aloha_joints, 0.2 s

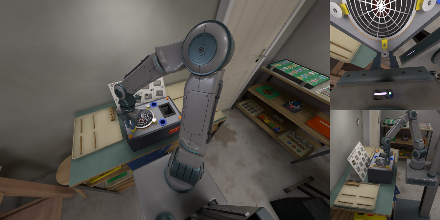R joints 46 22 75 128 -11 51 -99, 361 154 1073, -17 16 -97, -71 -71 1, 23. Torso joints 592. Base. Camera -7 118 1599, 58 -27 -77, -42 -91 0
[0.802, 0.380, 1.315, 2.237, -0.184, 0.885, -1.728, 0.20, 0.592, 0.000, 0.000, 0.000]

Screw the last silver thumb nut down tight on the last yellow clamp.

[0.795, 0.391, 1.292, 2.235, -0.205, 0.878, -1.732, 0.15, 0.592, 0.000, 0.000, 0.000]
